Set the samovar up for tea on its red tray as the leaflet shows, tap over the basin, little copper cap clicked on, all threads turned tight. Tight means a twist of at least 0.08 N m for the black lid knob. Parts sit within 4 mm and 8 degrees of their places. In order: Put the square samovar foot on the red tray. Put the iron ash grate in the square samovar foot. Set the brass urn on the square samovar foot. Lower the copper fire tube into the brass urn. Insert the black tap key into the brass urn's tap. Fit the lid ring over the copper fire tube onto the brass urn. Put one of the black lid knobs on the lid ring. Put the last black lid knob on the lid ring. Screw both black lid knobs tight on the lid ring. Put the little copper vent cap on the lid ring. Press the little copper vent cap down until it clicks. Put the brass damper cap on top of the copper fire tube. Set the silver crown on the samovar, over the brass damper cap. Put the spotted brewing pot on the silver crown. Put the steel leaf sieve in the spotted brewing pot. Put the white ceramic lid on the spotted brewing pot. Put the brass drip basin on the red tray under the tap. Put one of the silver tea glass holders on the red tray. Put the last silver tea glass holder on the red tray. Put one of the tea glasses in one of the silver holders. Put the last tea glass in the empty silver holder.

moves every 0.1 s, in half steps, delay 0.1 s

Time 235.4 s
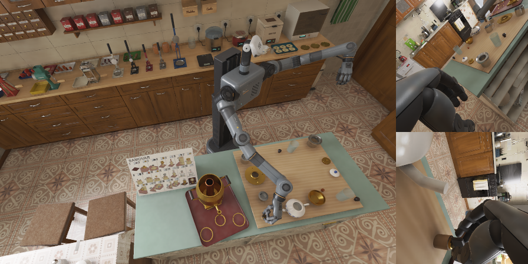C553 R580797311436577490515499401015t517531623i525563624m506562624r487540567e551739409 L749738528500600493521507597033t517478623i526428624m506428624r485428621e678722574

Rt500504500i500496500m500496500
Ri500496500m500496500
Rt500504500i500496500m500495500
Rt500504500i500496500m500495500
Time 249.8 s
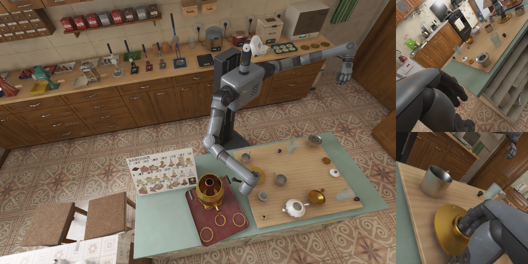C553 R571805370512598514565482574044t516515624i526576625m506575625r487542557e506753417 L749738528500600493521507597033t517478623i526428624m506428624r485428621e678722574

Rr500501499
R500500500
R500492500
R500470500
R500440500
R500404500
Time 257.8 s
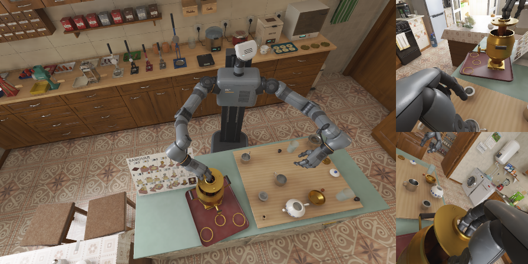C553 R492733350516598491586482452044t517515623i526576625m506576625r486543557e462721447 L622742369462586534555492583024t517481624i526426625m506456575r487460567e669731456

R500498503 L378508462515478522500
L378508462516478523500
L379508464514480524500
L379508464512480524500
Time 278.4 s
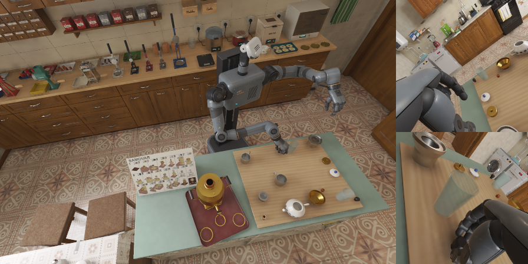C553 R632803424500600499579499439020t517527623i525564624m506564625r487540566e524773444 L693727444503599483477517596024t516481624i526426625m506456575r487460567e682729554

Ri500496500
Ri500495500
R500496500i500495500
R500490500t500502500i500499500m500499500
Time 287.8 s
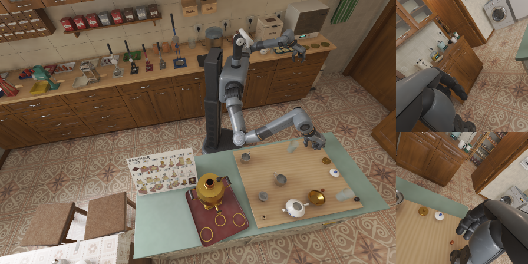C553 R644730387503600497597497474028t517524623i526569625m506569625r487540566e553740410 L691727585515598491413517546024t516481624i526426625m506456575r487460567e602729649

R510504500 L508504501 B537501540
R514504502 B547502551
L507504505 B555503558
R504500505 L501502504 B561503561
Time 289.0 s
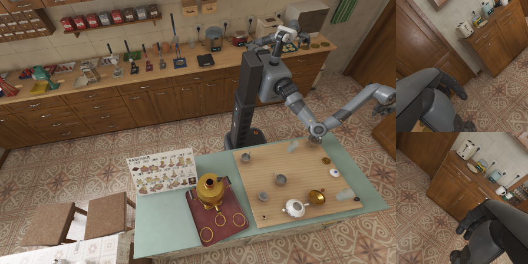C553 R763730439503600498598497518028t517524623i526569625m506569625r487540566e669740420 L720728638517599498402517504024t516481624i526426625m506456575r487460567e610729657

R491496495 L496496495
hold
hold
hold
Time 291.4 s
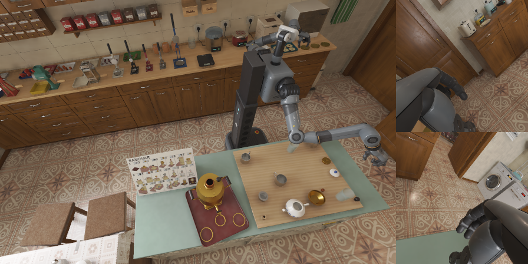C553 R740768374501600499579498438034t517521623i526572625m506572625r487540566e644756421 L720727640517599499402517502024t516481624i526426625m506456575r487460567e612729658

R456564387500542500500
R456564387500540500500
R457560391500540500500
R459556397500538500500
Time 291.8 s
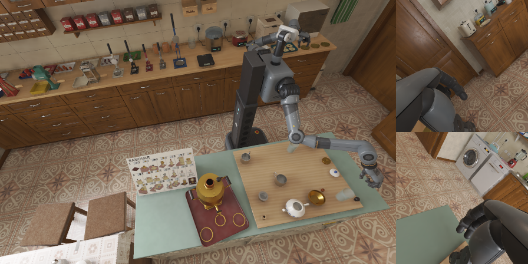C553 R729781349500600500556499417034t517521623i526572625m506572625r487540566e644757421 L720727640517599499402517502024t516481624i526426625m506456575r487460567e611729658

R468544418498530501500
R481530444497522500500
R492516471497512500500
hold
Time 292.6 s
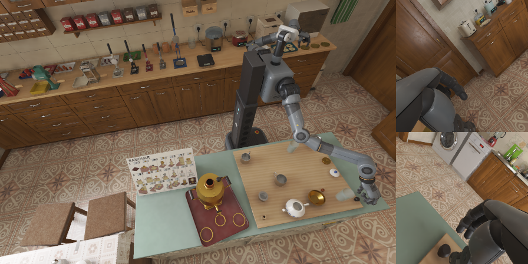C553 R723790333500600499537499407034t517521623i526572625m506572625r487540566e651753419 L720727640517599499401517502024t516481624i526426625m506456575r487460567e611729658

R504536505
R504544502502500499500
R503542500
R501538502
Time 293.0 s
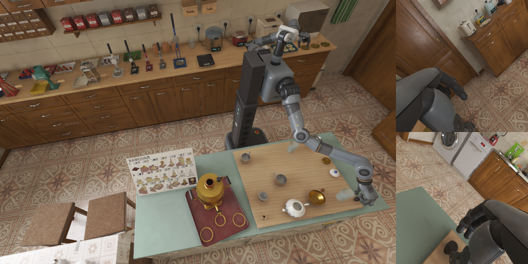C553 R724798333500600500538499407034t517521623i526572625m506572625r487540566e651755421 L720727640517599499401517502024t516481624i526426625m506456575r487460567e611729658

R500532500
R500518500
R500506500
hold
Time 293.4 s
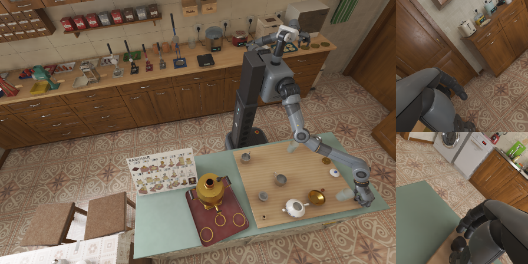C553 R724803333501600500538500407034t517521623i526572625m506572625r487540566e652756422 L720727640517599499401517502024t516481624i526426625m506456575r487460567e612729658

hold
R500502500t500503500i500497500m500497500
R500504500t500506500i499495500m500495500
Ri499495500m500495500
Rt500504500i499494500m500495500
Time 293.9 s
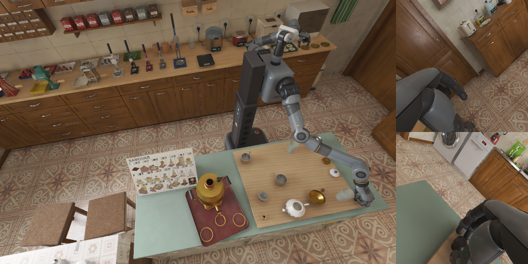C553 R724804333501600500538499407027t517525623i525568625m506568625r487540566e653756422 L720727640517599499401517502024t516481624i526426625m506456575r487460567e612729658

Rt500504500i499494500m500495500
Ri499494500m500495500
Rt500499500i499494500m500499500
Rt500503499i500498499m500498499
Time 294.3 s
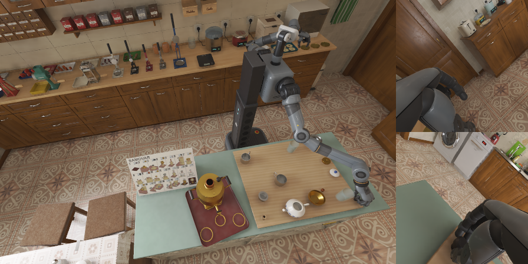C553 R724804333501600500538499407019t517527624i525563625m506564625r487540566e653756422 L720727640517599499401517502024t516481624i526426625m506456575r487460567e612729658

R499498498t501510497i500497498m500496498r500500498
R500490500t502516496i500495498m500494498r500500497
R500466500t501512497i500496498m500496498
R500438500i500495499m500495498r500500497e484486487
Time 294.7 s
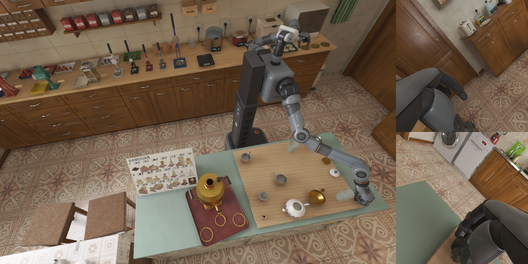C553 R724802333500600500537500407017t517529623i525562625m506564625r487540564e652756422 L720727640517599499401517502024t516481624i526426625m506456575r487460567e612729658

R498404501r500500497
R500378503
R498364501500500500500t501511497i500494498m500494498r500500497
R498362501t501513497i499493498m500493498
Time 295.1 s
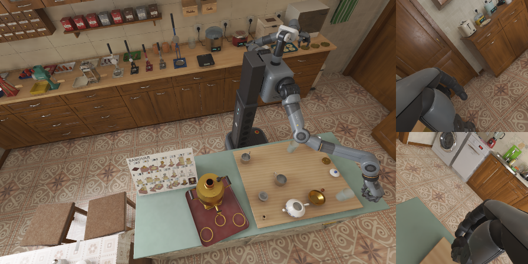C553 R724780333501600499537499407017t517529623i525562625m506564624r487540561e650751418 L720727640517599499401517502024t516481624i526426625m506456575r487460567e612729658

R500362503500500500500t501514496m500493497r500501497
R501364502
R500366500m500493497r500501498
R498374501r500501499
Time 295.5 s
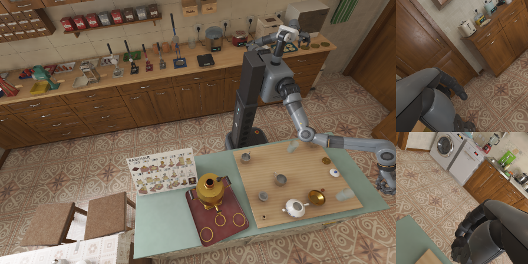C553 R724750334501600499537499407017t517529623i525562625m506563624r487541558e653741413 L720727640517599499402517502024t516481624i526426625m506456575r487460567e612729658

R498400501e513442484
R498432501
R500466500
hold
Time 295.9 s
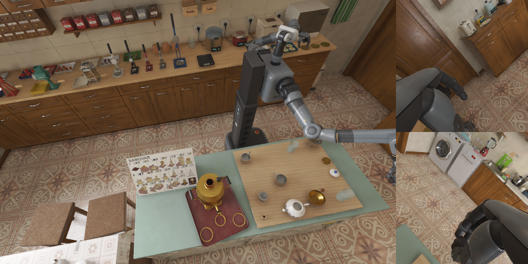C553 R723731334501600499537499407017t517529623i525562625m506563624r487542557e656729410 L720727640517599499402517502024t516481624i526426625m506456575r487460567e612729658

hold
hold
hold
B495500497
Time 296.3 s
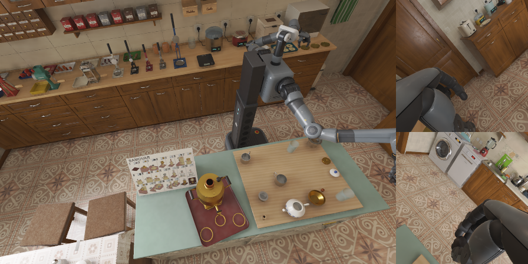C553 R723731334501600499537499407017t517529623i525562625m506563624r487542557e657729410 L720727640517599499401517502024t516481624i526426625m506456575r487460567e612729658

B487500491
B478500483
B470501476
R490498497 L495496497 B461501470
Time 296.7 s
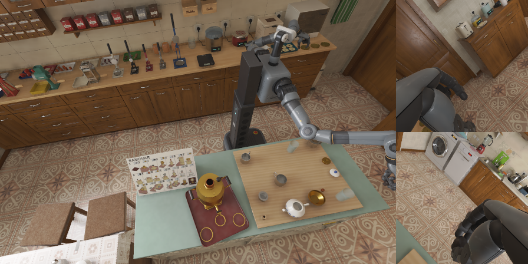C553 R711731329500600499534499406017t517529623i525562625m506563624r487542557e649729408 L718728636517599498402517505024t516481624i526426625m506456575r487460567e610729657

R493498498 B453501466
R494498499 B447502463
B442502458
B437503454
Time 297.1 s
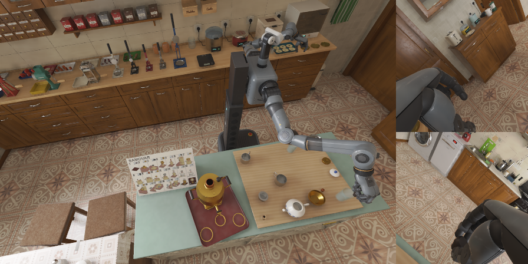C553 R666731317500600499524499403017t517529623i525562625m506563624r487542557e616729403 L708728621517599497403517516024t516481624i526426625m506456575r487460567e603729655

L497498500 B434503452
B432503450
B431503450
R498498501 B431503450
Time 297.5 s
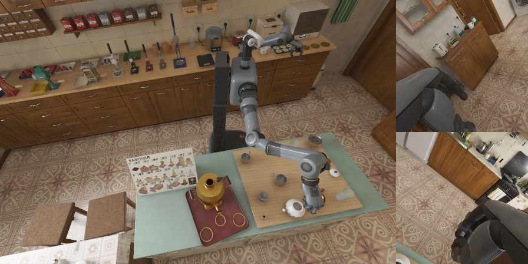C553 R605731309500600499509499400017t517529623i525562625m506563624r487542557e569729401 L691727603516599494406517530024t516481624i526426625m506456575r487460567e593729652

B432503450
B435503453
B439503456
B444502460
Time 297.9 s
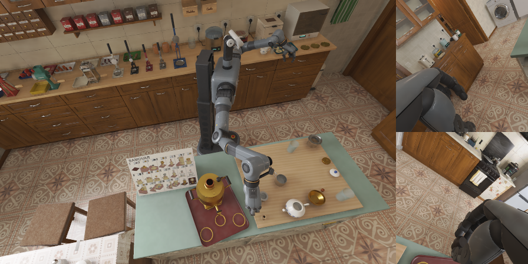C553 R542731310501600499494499400017t517529623i525562625m506563624r487542557e520729406 L671727588515599492412517544024t516481624i526426625m506456575r487460567e582729651

B450502465
R507500502 B457502469
B464501474
B473501482
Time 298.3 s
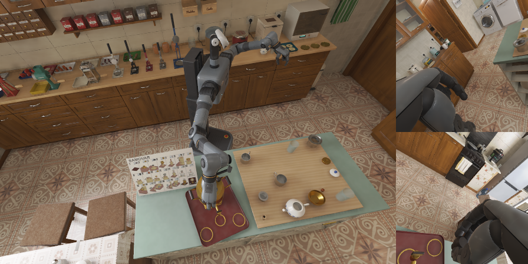C553 R498731317500600499483499401017t517529623i525562625m506563624r487542557e485729415 L656727579514598490417517553024t516481624i526426625m506456575r487460567e574729651

R507500499 L504502502 B482501488
B491501493
B498501495
B503501491
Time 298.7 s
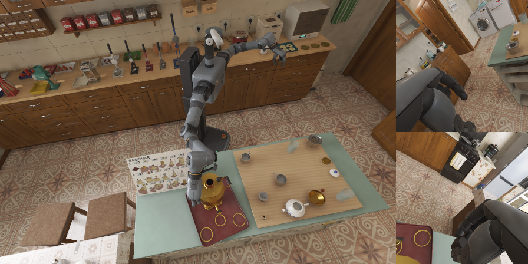C553 R485731320500600499480499402017t517529623i525562625m506563624r487542557e472729420 L651727577514598490419517556024t516481624i526426625m506456575r487460567e571729652

B505501481
R497500500 B507500470
R494500499 B510500460
L498500497 B512500454
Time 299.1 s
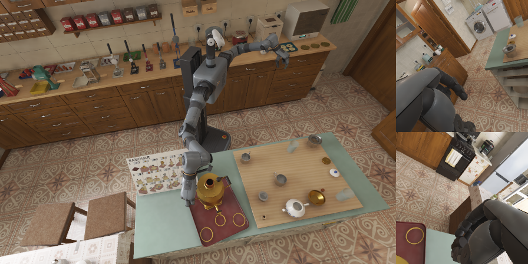C553 R478731320500600499476499403017t517529623i525562625m506563624r487542557e468729420 L655727570513599489421517559024t516481624i526426625m506456575r487460567e577729648

R500502497 L502502496 B514500448
B515500441
R498500501 B517499433
R496500501 L499498498 B519499427
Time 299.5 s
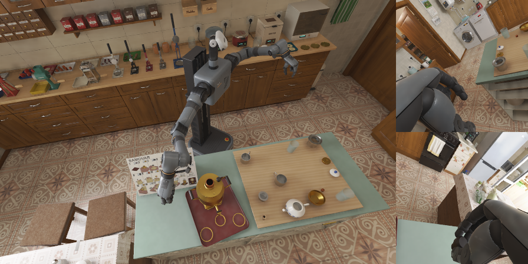C553 R446731323500600499460499408017t517529623i525562625m506563624r487542557e455729423 L663728540511599487432517572024t516481624i526426625m506456575r487460567e596729633

B521499423
B521499419
R500500500 B522498415
B523498412
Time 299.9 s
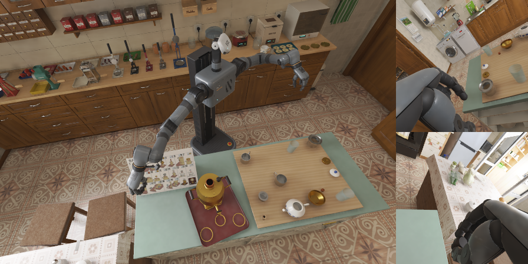C553 R406731336500600499441499419017t517529623i525562625m506563624r487542557e438729431 L665728500508599485450517585024t516481624i526426625m506456575r487460567e620729606

L497498500 B523498412
B523498413
B523498414
R500500500500502500500 B522498416
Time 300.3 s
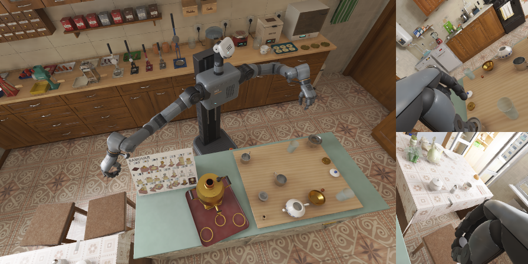C553 R365731361499600499423499437017t517529623i525562625m506563624r487542557e420729445 L657727455504599483472517595024t516481624i526426625m506456575r487460567e640729569

B521498419
Ri499492497r500501499 B521498423
B520498429
B518498435
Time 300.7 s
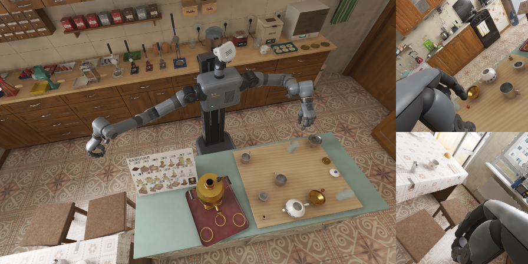C553 R334731393499600499410499457017t516529623i525561624m506563624r486543557e406729462 L639727416500599483495517598024t516481624i526426625m506456575r487460567e649729530

R502498499 L501500502 B516498442
B514499449
B512499457
B510499465
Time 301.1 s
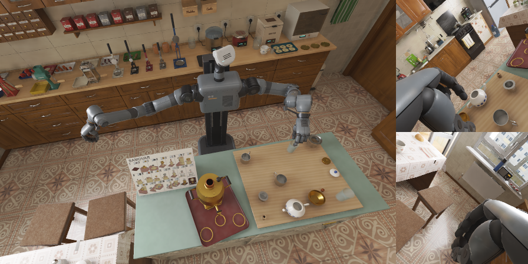C553 R316731420499600499404499473016t516529623i525561624m506563624r486543556e399729477 L621727391497599483512517598024t516481624i526426625m506456575r487460567e651729500

R502500499 L501500502 B508499473
R503500498500498500500 L502500503 B506499481
B503499490
R502498499 L504500502
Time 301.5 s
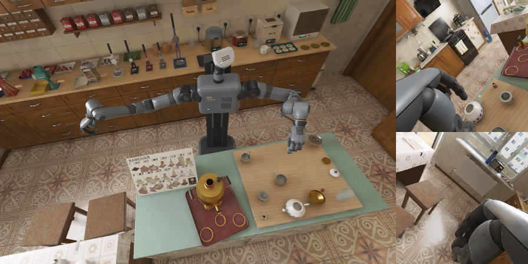C553 R310731433499600499402499480016t516529623i525561624m506563624r486543556e397729484 L612727381496599483520517597024t516481624i526426625m506456575r487460567e649729485

hold
L501500502
hold
hold
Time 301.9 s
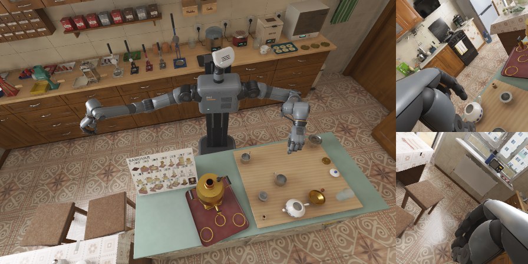C553 R310731433499600499402499480016t516529623i525561624m506563624r486543556e397729485 L612727381496599483520517597024t516481624i526426625m506456575r487460567e649729485

hold
hold
R526498487500494500500 B500500500
R556498471500486500500
R586500454500480500500
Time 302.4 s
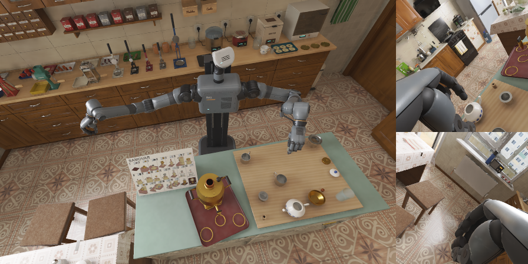C553 R312731432499600499402499478016t516529623i525561624m506563624r486543556e397730485 L612727381496599483520517597024t516481624i526426625m506456575r487460567e649729485

R607498445500476500500
R619498438502472499500
R623498435500470497500e513532494
R623498435500470497500e512526493
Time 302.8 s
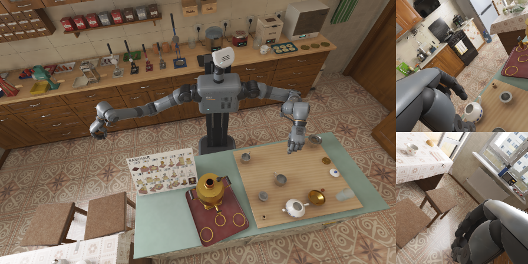C553 R334730420498600499408498462016t516529623i525561624m506563624r486543556e400739485 L612727381496599483520517597024t516481624i526426625m506456575r487460567e649729485

R624498437500470497500e512522486
R625496436500470497500
R624496434502470499500e508510478
R624496434499470498500e493484498
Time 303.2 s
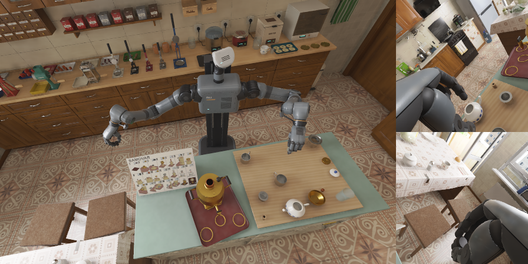C553 R360730407499600499418499442016t516529623i525561624m506563624r486543556e403744482 L612727381496599483520517597024t516481624i526426625m506456575r487460567e649729485

R624496434499470498500e477454516
R624498437500470497500e477448506
R624500437500470497500e490464478
R624500434500470497500
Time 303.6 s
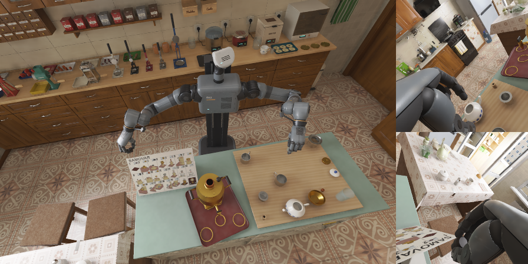C553 R387729393499600499433499426016t516529623i525561624m506563624r486543556e399737483 L612727381496599483520517597024t516481624i526426625m506456575r487460567e649729485

R624498434499472498500
R624498434499470498500
R623496435499470498500
R623496435499470498500
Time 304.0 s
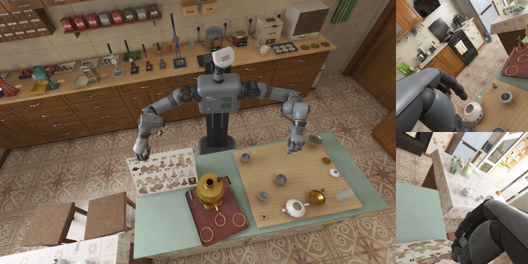C553 R410729381499600499448499415016t516529623i525561624m506563624r486543556e400732471 L612727381496599483520517597024t516481624i526426625m506456575r487460567e649729485

R624498434499470498500
R624498434500470497500
R624498434500472500500
R624498434500472500500
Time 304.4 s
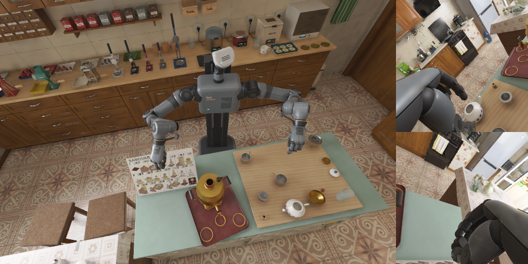C553 R440728365500600500470500404016t516529623i525561624m506563624r486543556e406730454 L612727381496599483520517597024t516481624i526426625m506456575r487460567e649729485

R625498436499470498500
R624496437499470498500
R621498437499470498500
R618506436499472498500
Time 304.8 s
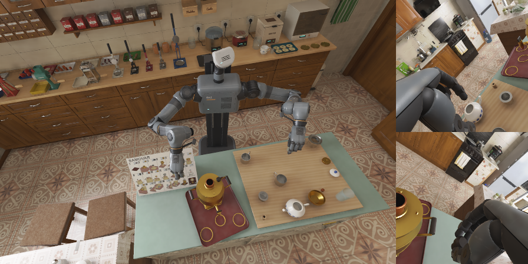C553 R466728352499600500491500400016t516529623i525561624m506563624r486543556e420728436 L612727381496599483520517597024t516481624i526426625m506456575r487460567e649729485

R608516442497474500500
R571534464497484500500
R530546483499492498500
R505532496
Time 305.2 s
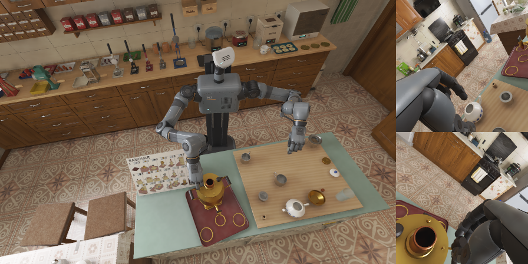C553 R487730341499600500509500400016t516529623i525561624m506563624r486543556e433726426 L612728381496599483520517597024t516481624i526426625m506456575r487460567e649729485

R497512500
hold
hold
hold
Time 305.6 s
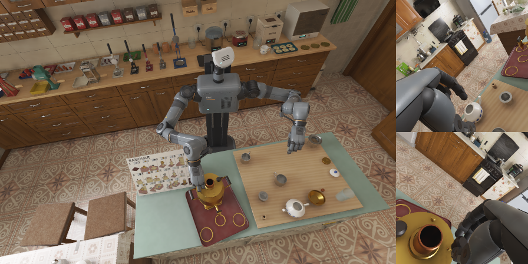C553 R488735340500600500510500401016t516529623i525561624m506563624r486543556e433729426 L612727381496599483520517597024t516481624i526426625m506456575r487460567e649729485

hold
R499510498498500501500
R499520496t503514496i500493498
R501524494500500503500
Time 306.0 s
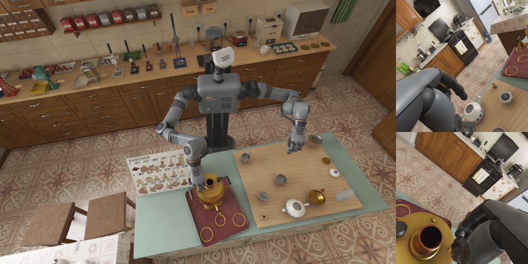C553 R489736339500600499510499401016t516529623i525561624m506563624r486543556e433729427 L612727381496599483520517597024t516481624i526426625m506456575r487460567e649729485

R499524496
R499524498
R500522500
R500512500
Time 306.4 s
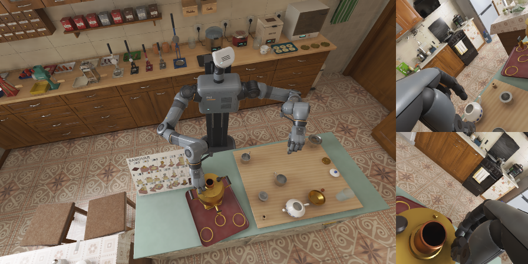C553 R488741339499600499510499401017t518529623i525562624m506563624r486543556e433731427 L612728381496599483520517597024t516481624i526426625m506456575r487460567e649729485

hold
hold
Lt500501500i500498500
Rt500514496 Lt500508501i501491501m500499511
Lt500518501i502483501m500485534
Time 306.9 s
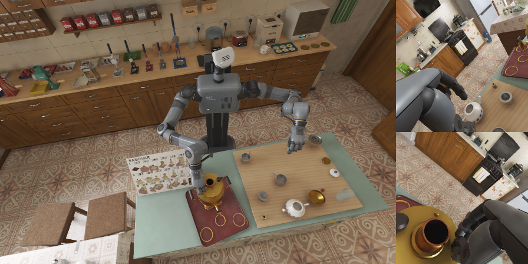C553 R488743338499600499510499401017t518529623i525562624m506563624r486543556e433732428 L612727381496599483520517597024t516482624i526426625m506456575r487460567e649729485

Lt500526499i502474499m500463546
Lt501524497i502477497m500442536
Lm500456516
Lm500473501
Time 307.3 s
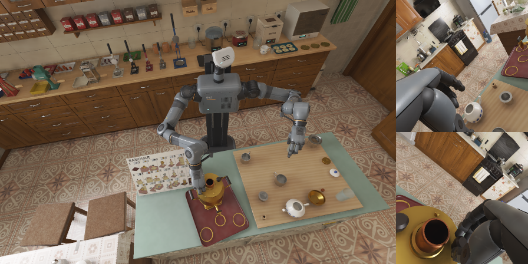C553 R489743338499600499510499401017t517529623i525562624m506563624r486543556e433732428 L612727381496599483520517597067t516502625i528403626m506434617r487460567e649729485

Lm500488499
hold
hold
hold
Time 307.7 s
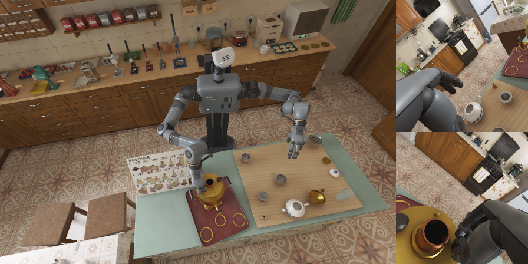C553 R488743338499600499510499401017t517529623i525562624m506563624r486543556e433732428 L612727381496599483520517597096t517513622i529394623m506394624r487460567e649729485

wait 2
Rt500508498i500496499m500496499 L473502491500490503500t500490501i499509501m500505500
R500498500t500501500i500499500m500499500 L442502482502478506500t500484501i499515501m500511500
Rt500499500i500501500m500501500 L418502474502470509500t500483501i499515501m500513500
R498498501t500499500i500502500m500501500 L407502470502466512500t499486500i499513500m500513500
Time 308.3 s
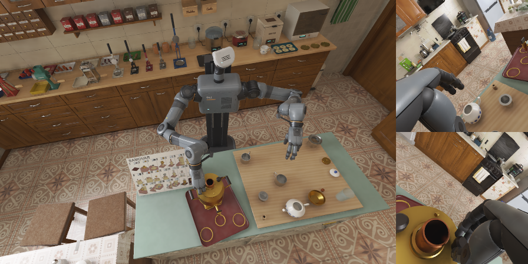C553 R489743338499600499510499401018t517529623i525562625m506564625r486543556e433732428 L606728379495599484511516598087t517504623i528403624m506398624r487460567e650726482

R498496501502496499500t500498500i500502500m500502500 L408504471502464512500t499486500i499513500m500513500
R500496500502486496500t500498500i500503500m500503500 L418504474500466510500t500487500i499512500m500512500e485462420
R499498498504476492500t500497500i500503500m500503500 L423504474500468510500t500487500i499512500m500512500e470534398
R499500498507472492500t500498500i500504500r500499502 L419504472502468512500t500490500i499511500m500512500e456558384
